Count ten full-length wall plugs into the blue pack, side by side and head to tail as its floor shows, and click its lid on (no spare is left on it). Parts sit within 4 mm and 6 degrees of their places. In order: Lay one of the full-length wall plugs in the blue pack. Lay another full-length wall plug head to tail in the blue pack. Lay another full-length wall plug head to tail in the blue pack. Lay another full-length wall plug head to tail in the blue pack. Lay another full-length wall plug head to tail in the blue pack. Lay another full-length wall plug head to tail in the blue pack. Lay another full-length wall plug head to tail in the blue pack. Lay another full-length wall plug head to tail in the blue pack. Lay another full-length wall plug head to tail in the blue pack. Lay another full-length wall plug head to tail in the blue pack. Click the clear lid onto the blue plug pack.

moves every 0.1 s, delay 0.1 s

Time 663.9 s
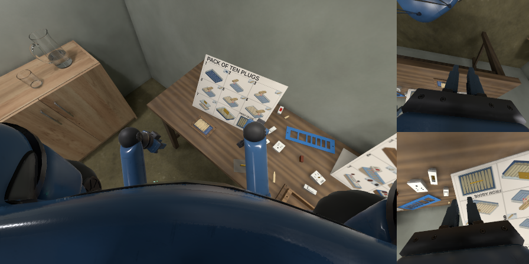C564 R578667338538577550420500560022e558650234 L458676319524593527426500567022e453647228

R551497503499498501500
R551500507498499501500
R550503511498499501500
R549506515498498501500
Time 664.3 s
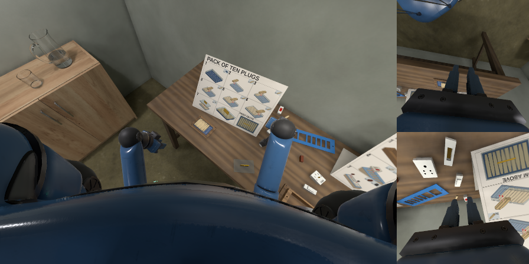C564 R601666340535579550419499558022e557651239 L458676319524593527426500567022e453647228

R548508518498498500500
R546510520498498500500
R543511521498498501500
R536512519
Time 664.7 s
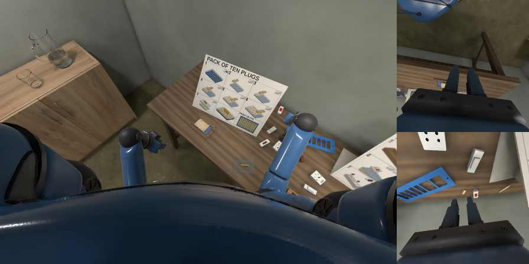C564 R622670348532581549417500555022e564650252 L458676319524593527426500567022e453647228

R527512516
R517509511
R509505507
R503502503
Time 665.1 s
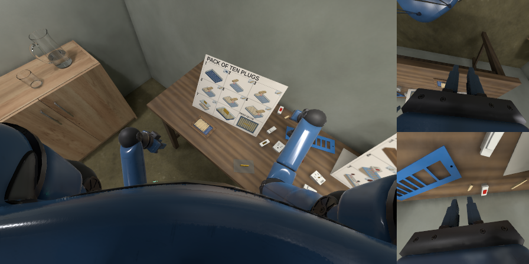C564 R632675354531582548416500555022e571647261 L458676319524593527426500567022e453647228

hold
hold
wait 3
R499500501
hold
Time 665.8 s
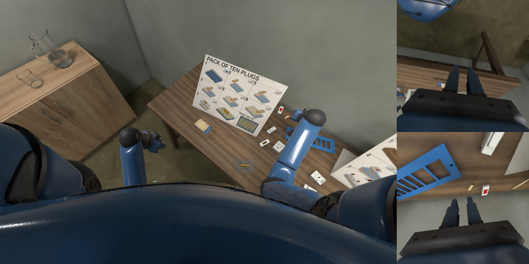C564 R633675354532582548416500555022e572647262 L458676319524593527426500567022e453647228

hold
hold
B500501498
B501503492
B503507483
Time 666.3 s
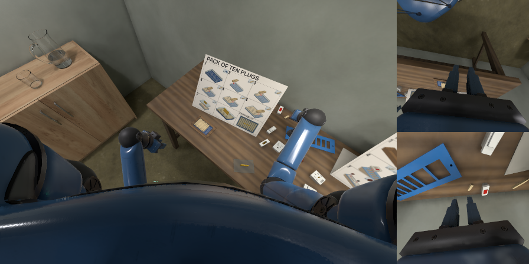C564 R633675355532582548416500555022e571647262 L458676319524593527426500567022e453647228

B504511473
B505514465
R499499500 B506517457
L499500500 B508520450
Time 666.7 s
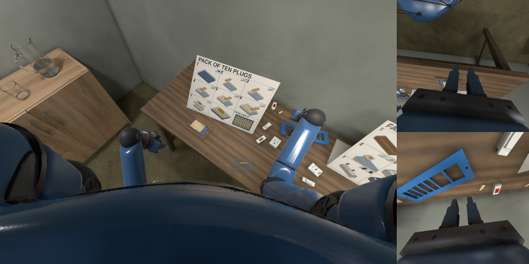C564 R633675355532582548416500555022e572647262 L458676319524593527426500567022e454647227

B509522442
B510524437
B511526432
B512528428
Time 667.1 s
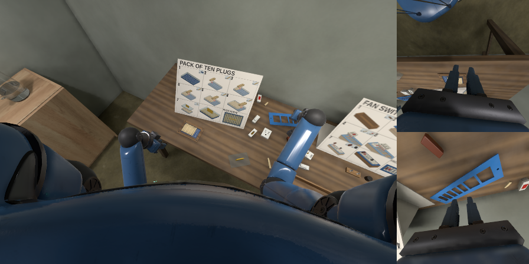C564 R633675355532582548416500555022e572647263 L458676319524593527426500567022e455647226

B513530423
B513531421
B513530421
B513530421
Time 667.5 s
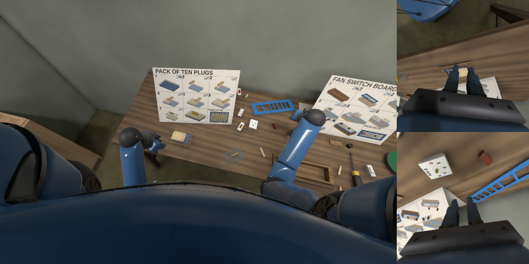C564 R633675355532582548416500555022e572647263 L458676319524593527426500567022e455647226

B513530421
B513530423
B512528426
B511527430
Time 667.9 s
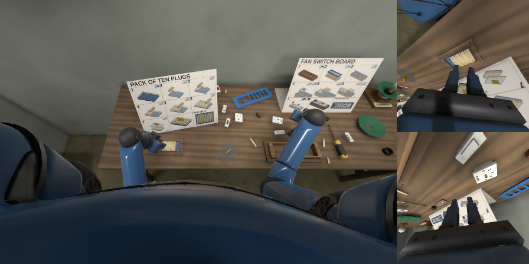C564 R633675355532582548416500555022e572647263 L458676319524593527426500567022e455647226

B510525434
B509523440
B508520447
B507518455
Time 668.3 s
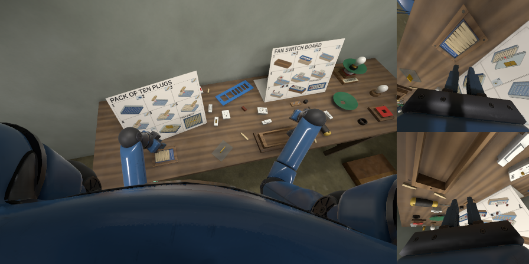C564 R633675355532582548416500555022e572647263 L458676319524593527426500567022e455647227

B506515462
B504512471
B503508480
B502504488
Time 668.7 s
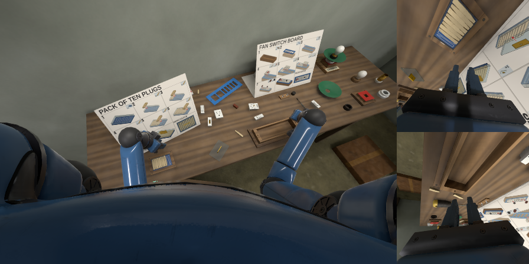C564 R633675354532582548416500555022e572647262 L458676319524593527426500567022e454647227

hold
hold
hold
hold
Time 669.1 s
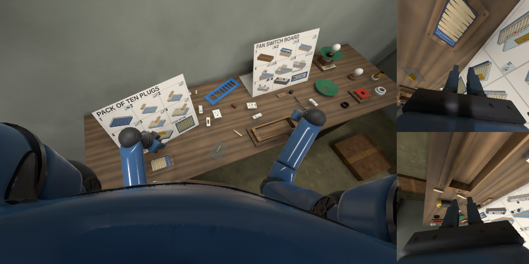C564 R633675355532582548416500555022e571647262 L458676319524593527426500567022e453647228

hold
R502500501500498500500 L512500504501506499500
R505500503500496500500 L527500508501512499500
R507501504500494500500 L539500511502517498500
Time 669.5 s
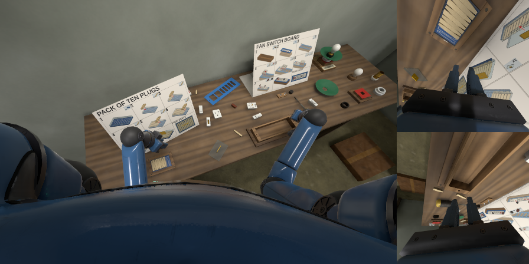C564 R634675355531582549415500553022e572647262 L462676320527593526430500571022e453648229

R508501505501493500500 L546500513502520497500
R509501505501492499500 L549500514502522496500
R508501505500492499500 L550500513502523496500
R508501505500492500500 L549500513502523496500
